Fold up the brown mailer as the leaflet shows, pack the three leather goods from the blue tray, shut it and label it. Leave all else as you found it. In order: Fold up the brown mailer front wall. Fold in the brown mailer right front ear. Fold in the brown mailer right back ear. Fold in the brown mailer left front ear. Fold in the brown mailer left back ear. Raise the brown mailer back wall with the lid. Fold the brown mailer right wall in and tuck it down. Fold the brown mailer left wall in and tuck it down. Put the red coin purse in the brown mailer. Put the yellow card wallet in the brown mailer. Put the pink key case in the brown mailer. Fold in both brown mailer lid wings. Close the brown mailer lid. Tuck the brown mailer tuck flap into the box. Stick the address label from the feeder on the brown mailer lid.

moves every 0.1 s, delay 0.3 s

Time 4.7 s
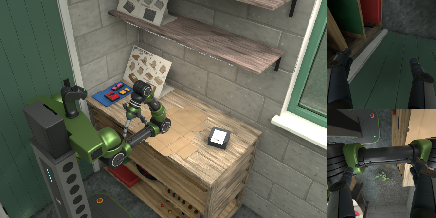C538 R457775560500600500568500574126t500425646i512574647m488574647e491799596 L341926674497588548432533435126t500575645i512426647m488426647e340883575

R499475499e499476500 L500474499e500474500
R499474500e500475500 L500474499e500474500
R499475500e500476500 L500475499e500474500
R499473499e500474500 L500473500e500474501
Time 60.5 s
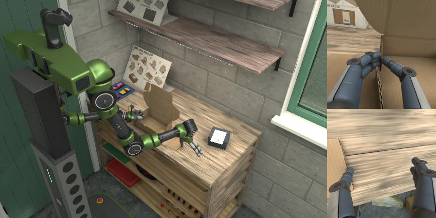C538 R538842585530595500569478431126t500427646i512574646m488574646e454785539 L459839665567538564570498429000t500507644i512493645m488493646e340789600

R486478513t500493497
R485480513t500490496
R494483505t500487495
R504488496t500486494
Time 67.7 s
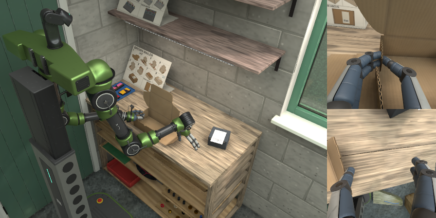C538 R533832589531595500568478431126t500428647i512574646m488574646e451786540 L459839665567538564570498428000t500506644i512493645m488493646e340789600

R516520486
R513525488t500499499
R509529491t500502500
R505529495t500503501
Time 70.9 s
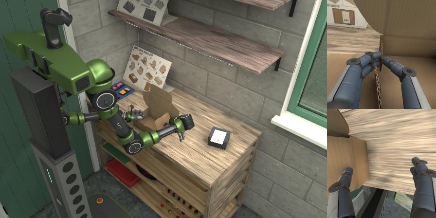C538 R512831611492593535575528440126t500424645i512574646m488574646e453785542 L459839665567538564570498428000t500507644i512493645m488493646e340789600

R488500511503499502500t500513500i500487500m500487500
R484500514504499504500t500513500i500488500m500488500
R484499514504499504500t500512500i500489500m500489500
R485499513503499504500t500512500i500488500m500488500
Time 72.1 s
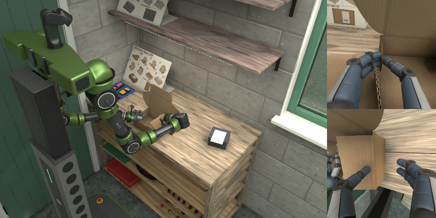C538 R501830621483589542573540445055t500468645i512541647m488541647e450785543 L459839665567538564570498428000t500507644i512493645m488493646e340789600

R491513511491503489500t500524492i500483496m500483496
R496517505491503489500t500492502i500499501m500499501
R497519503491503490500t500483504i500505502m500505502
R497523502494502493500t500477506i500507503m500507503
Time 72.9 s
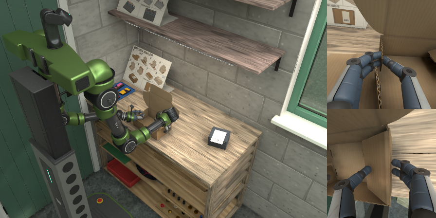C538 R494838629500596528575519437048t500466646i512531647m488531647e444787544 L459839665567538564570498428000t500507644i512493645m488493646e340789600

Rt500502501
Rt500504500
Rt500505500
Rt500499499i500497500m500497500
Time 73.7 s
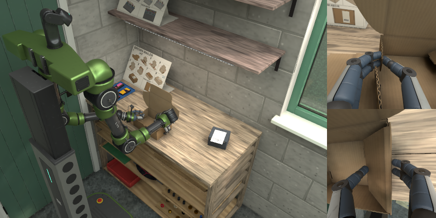C538 R494841629501596527575517436053t500461646i512531647m488531647e444787544 L459839665567538564570498428000t500507644i512493645m488493646e340789600

R503505497t500509499i500497499m500497499
R504504497
R504502497i500497500m500497500
R504501497t500506500i500497500m500497500
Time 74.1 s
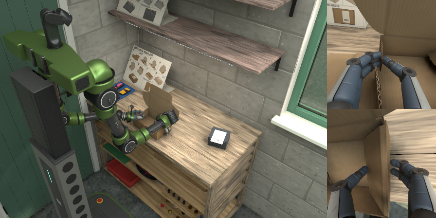C538 R495843628501596527575517436048t500462645i512528646m488527646e444787544 L459839665567538564570498428000t500507644i512493644m488493646e340789600

R504500496
R504500496t500506499i500497500m500498500
Rt500507499i500497500m500497500
Rt500508499i500497500m500497500
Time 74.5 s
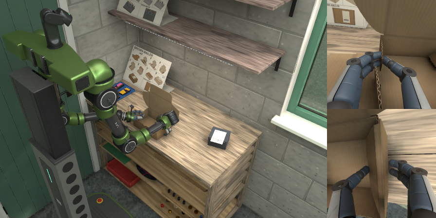C538 R496844627501596527575517436042t500465645i512524646m488524646e444787544 L459839665566538564570498429000t500507644i512493644m488493646e340789600

Rt500509498i500496499m500496499
R500500500t500509498i500495499m500495499 L500500500500500500500
Rt500510498i500495499m500495499
Rt500509498i500495499m500495499
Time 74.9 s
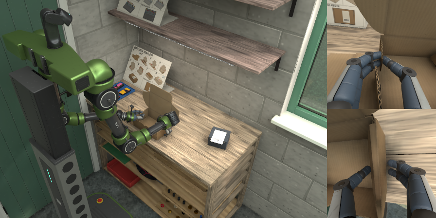C538 R496844627501596527575517436035t500469645i512521646m488521646e445787544 L459839665567538564570498428000t500507644i512493644m488493646e340789600

Rt500509498i500495499m500495499
Rt500508498i500493499m500493499
Rt500509498i500492498m500493498
Rt500509498i500492498m500492498
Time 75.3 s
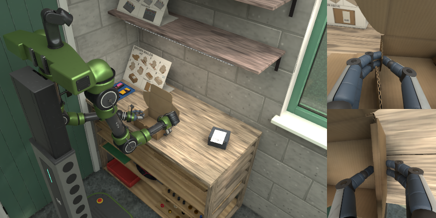C538 R497845627501596527575517436024t500476644i512517645m488517645e444787544 L459839665566538564570498429000t500507644i512493645m488493646e340790599

Rt500510497i500491497m500491497
Rt500510497i500489497m500490497
Rt500511497m500489497
Rt500512496i500488496m500488496
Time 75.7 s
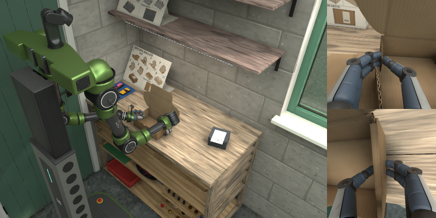C538 R497844626501596527575517436020t500479644i512516645m488515645e444787544 L459839665566538564570498429000t500507644i512493645m488493646e340789599

Rt500513496i500487496m500488496
Rt500514495i500486495m500487495
Rt500515495m500486495
Ri500485494
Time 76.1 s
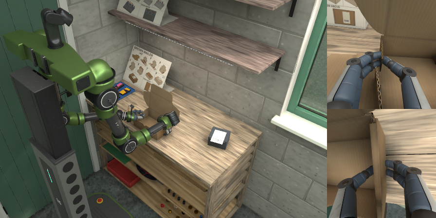C538 R497844626501596527575517436018t500479644i512515645m488515645e444787544 L459839665567538564570498429000t500507644i512493645m488493646e340789599

Rt500515494m500485494
Rt500516494i500484493
hold
Rt500516494i500483493m500484493
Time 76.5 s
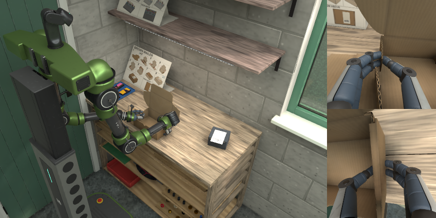C538 R497844626501596527575517436016t500481644i512514646m488514645e444787544 L459839665567538564570498429000t500507644i512493645m488493646e340789599

hold
Rt500516493i500482492m500482492
hold
Rt500517492i500481491
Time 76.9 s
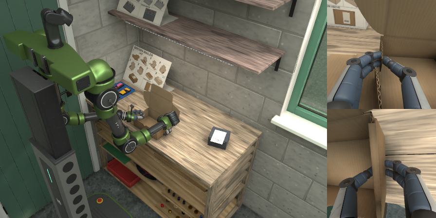C538 R497844626501596527575517436014t500483643i512513645m488513645e444787544 L459839665567537564570498429000t500507644i512493645m488493646e340789599

Rt500517492i500481491m500481491
Rt500519492i500479491m500479491
Ri500479490m500479490
Rt500516493i500479490m500479490
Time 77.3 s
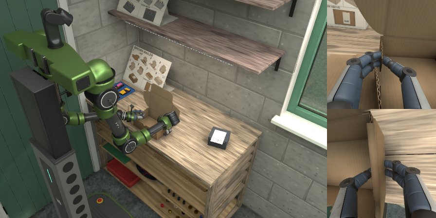C538 R497844626501596526575517436010t500485642i512512645m488512645e444787544 L459838666567537564570498429000t500507644i512493645m488493646e340789599

Rt500516493i500479490m500479490 Lt500472482i500523489m500521490
Rt500517492i500478489 Lt500486493i500510497m500510495
Rt500518491m500478489 Lt500523507i500479506m500477505
Lt500568500i500434501m500431498
Lt500588487i500409485m500412486
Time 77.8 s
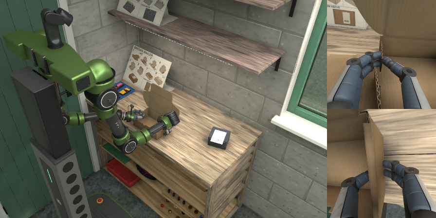C538 R497845626501596526575516436004t500488642i512509644m488509644e444787544 L459838666567537564570498428000t500507644i512493645m488493646e340789599

Lm500426479
Li500458480
L500500499t500518486i500483487m500482487
Lt500516486i500493494
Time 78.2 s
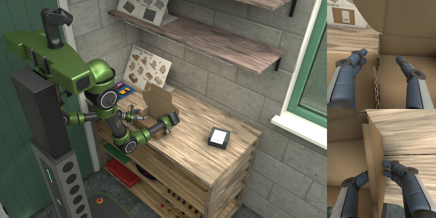C538 R497844627501596527575516436004t500488642i512509644m488509644e444787544 L459839665567539564570498428102t500560650i512442651m488440650e340789599

Lt500514487
R498500500 L500495498499500501500t500498501i500505503m500504503
R499503500 L501483494495500505500t500492506i500505503
R500506500 L500470491490500509500t500491507i500505503m500505503
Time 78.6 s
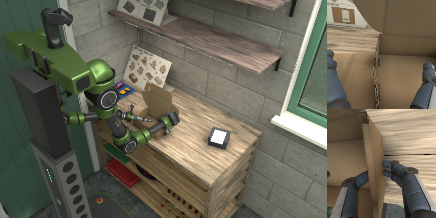C538 R497844626502596527575516436004t500488642i512509644m488509644e444787544 L459839665567539563570498428126t500601628i512399630m488399630e340789599

L499463489486499512500t500494504i500505503m500504502
L497465487484498514500t500496503m500503502
L497474483483496513500i500502501m500501500
L497483478482493511500t500491506i500506504m500505504
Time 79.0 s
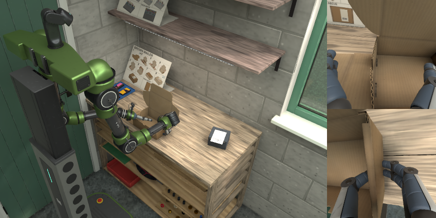C538 R497845627501596527575517436004t500487642i512508644m488508644e445786544 L459836664566544562569497428126t500599629i512403632m488402632e339789599

L497491473482491509500t500498501i500501501m500501500
L496496471481490508500t500492505i500507504m500506504
L496499469481490507500t500504497i500498498m500500499
L497501469481490507500
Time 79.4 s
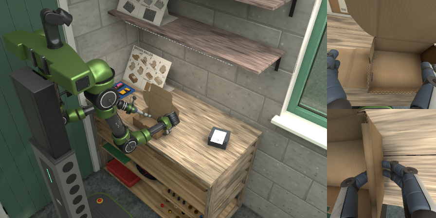C538 R497845627501596527575517436004t500487642i512507644m488507644e445786544 L458825658554566552572494431126t500594634i512407634m488405634e339789599

L497502469481490507500
L497501469481490508500
L496501469481491508500
L497501469481491508500
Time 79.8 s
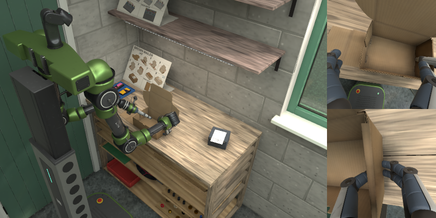C538 R497845627501596527575517436004t500486642i512507644m488507644e445786544 L457825647542581541581487443126t500592634i512409635m488408635e340789600

L499502470482490507500
L502504471482490507500
L509507475482491507500
L516510479483492507500
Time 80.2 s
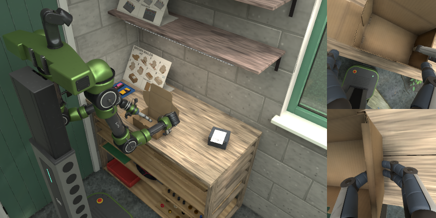C538 R497845627501596527575517436004t500486642i512507644m488507644e445786544 L455826636530592526588484456126t500594633i512407634m488407634e342790602

L523513483485492506500
L524514487487493505500
L520511491490495503500
L513507495494497502500
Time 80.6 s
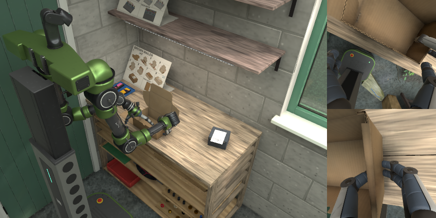C538 R497845627501596527575517436004t500486642i512507644m488507644e445786544 L457828627520598509594484469126t500594633i512407634m488407634e348790603

L506503497
hold
hold
hold
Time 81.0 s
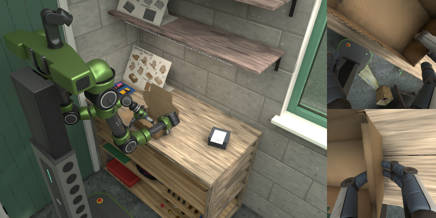C538 R497845627501596527575517437004t500486642i512507644m488507644e445786544 L465832623514599497596485478126t500594633i512407634m488407634e357789606

hold
L499500500
L498504502
L496508503499501500500
L495512503
L496513502
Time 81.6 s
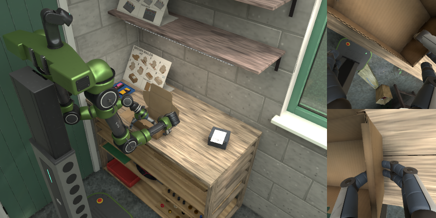C538 R497845627501596527575517437004t500486642i512507644m488507644e445786544 L465833623514599497597485478126t500594633i512407634m488407634e357789606

R499505499 L496513501
R499506500 L496515501501500501500t500499501
R499508500 L495518501t500498502
R499509500 L494520501t500496503
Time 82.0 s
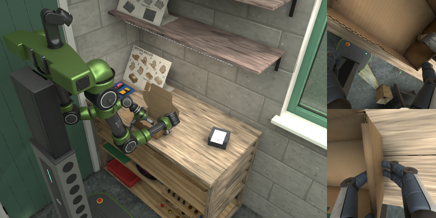C538 R497845627501596527575517436004t500486642i512507644m488507644e445786544 L464836624515599496596485478126t500596632i512407634m488407634e356789606

R499510500 L493522502t500494504
R499512500 L493523503t500491506
R499513500 L494522502t500489507
R499514501t500523488i500483492m500483492 Lt500487508
